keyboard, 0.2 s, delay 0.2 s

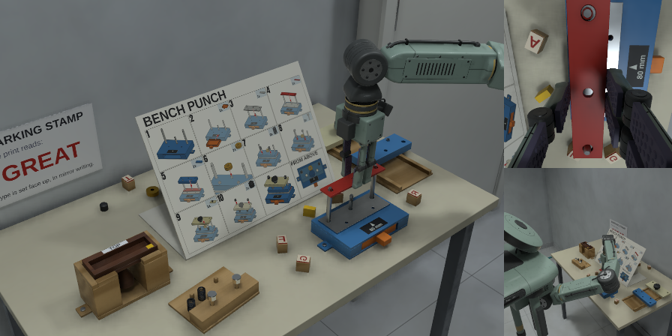R 205 728 1079, 0 100 0, 62 0 -79, 31. Base. Camera 1657, 0 55 83, 100 1 0

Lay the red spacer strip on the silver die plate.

> f10 x11
